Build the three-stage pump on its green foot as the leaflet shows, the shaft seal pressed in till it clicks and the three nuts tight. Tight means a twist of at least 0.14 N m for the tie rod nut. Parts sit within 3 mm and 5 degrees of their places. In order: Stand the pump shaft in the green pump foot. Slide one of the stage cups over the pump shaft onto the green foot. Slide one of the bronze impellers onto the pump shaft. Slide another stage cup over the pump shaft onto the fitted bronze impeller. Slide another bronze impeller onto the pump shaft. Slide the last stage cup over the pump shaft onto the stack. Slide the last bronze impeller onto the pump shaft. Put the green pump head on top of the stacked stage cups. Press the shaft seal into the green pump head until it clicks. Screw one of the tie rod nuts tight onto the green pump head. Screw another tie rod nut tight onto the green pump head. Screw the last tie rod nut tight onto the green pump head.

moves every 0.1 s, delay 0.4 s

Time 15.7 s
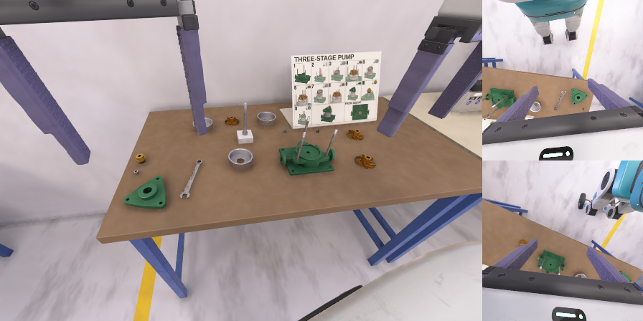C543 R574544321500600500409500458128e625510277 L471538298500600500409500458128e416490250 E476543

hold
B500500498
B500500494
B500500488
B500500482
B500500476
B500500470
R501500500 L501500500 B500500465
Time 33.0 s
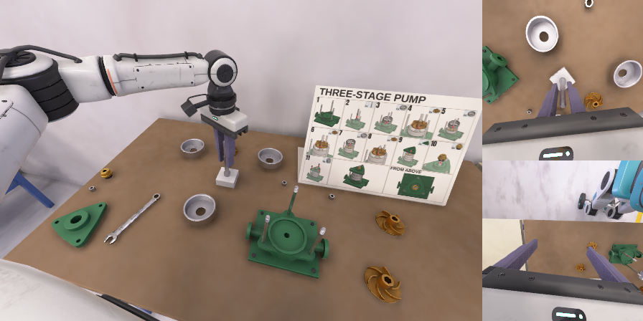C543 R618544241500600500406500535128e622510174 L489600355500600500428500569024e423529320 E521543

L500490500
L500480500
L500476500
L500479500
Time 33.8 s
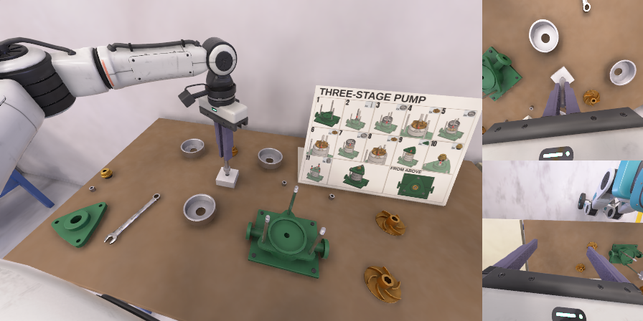C543 R618544241500600500406500535128e622510174 L489592355500600500428500569011e423526319 E521543

L502499498
L508498490
L515497479e504494500
L521496470e507492500
L525495464e510494501
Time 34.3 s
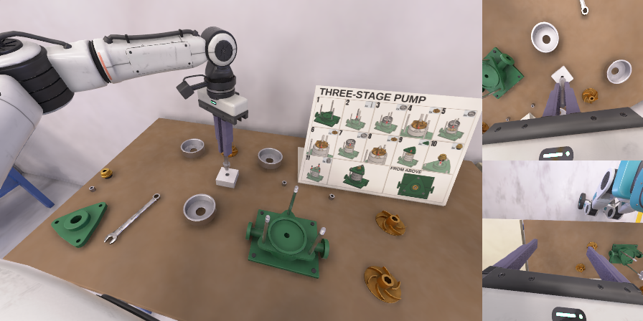C543 R618544241500600500406500535128e622510174 L489590355500600500428500569011e423525319 E521543

L528494461e515494502
L529494460e518493502
L528495460e520492501
L528495460
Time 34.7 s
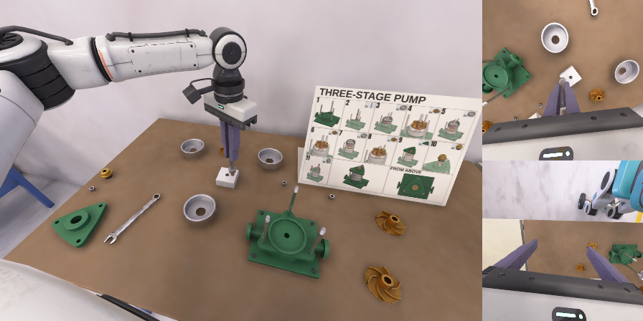C543 R618544241500600500406500535128e622510174 L496589345500600501428499569011e426523319 E521543

L528495460
L529496461
L528499462
L526500463
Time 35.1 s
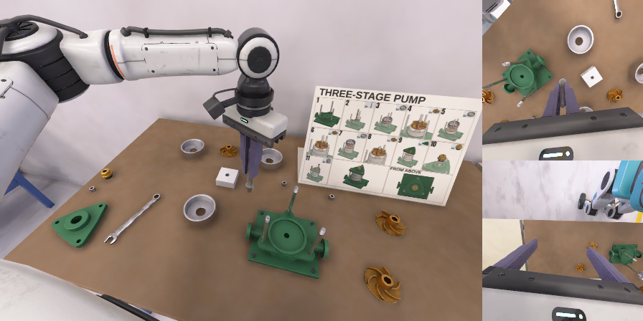C543 R618545241500600500406500535128e622510174 L509587327500600501428499569011e436519320 E521543

L521501470499500499500e523496497
L515501479e517496497
L508501489
hold
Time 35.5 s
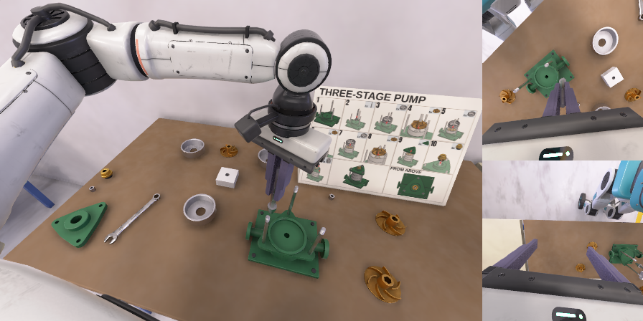C543 R618544241500600500406500535128e622510174 L522586310499600501428499569011e449517320 E521543

hold
hold
L500504500
L501509501
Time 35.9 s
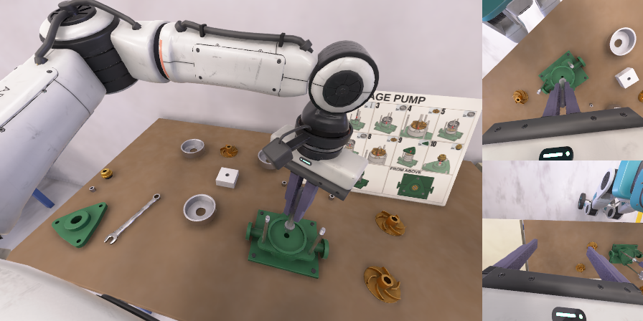C543 R618545241500600500406500535128e622511174 L527587302500600500428500569011e454517319 E521543

L501510501
L500508500
L500507500
L500507500
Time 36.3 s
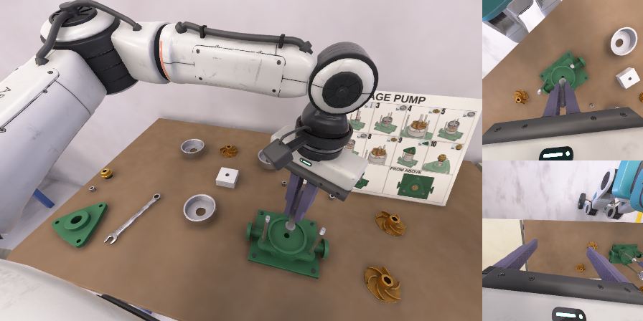C543 R618545241500600500406500535128e622511174 L527588302500600500428500569011e454518319 E521543

L500508500
L500508500
L500508500
L500507500
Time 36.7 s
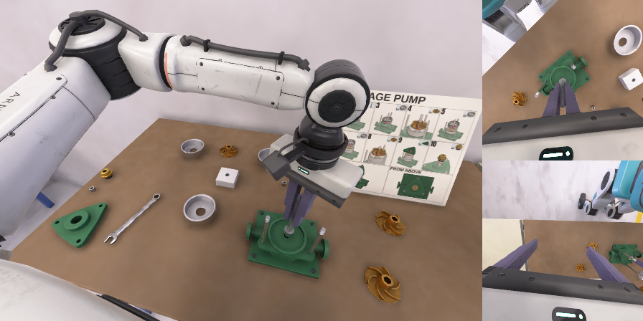C543 R618545241500600500406500535128e622511174 L528592302500600500428500569011e454520320 E521543

hold
hold
L500501500500501500519
hold
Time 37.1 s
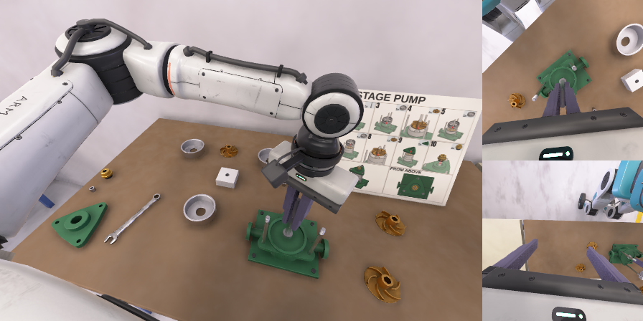C543 R618545241500600500406500535128e622511174 L527596302500600500428500569011e454522320 E521543

hold
hold
hold
hold
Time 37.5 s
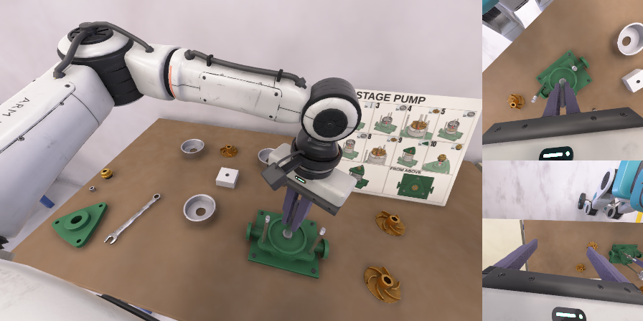C543 R618545241500600500406500535128e622511174 L527596302500600500428500570011e455522320 E521543

L500497500
L500485500
L500471501
L500458500e498478494
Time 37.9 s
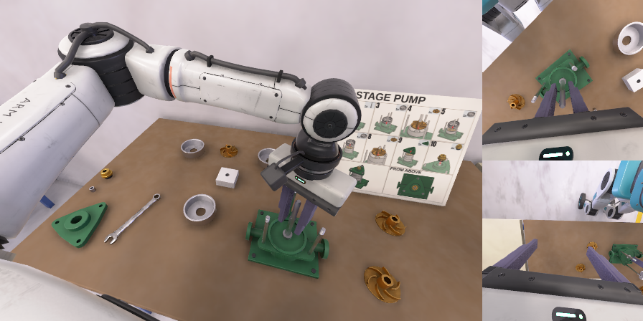C543 R618545241500600500406500535128e622511174 L527596302500600500428500570030e454522320 E521543

L500452503500500500510e498474492
L500460518502503499500
L499474534503506497523
L499494545504509496500
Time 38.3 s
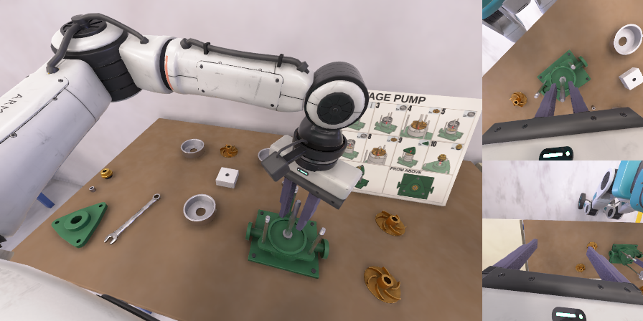C543 R618545241500600500406500535128e622511174 L527587302500600500428500570030e454516319 E521543

L499510550504510495527
L499519550504510495500
L499522550504509494512e485518506
L499523548504509494500e487517505
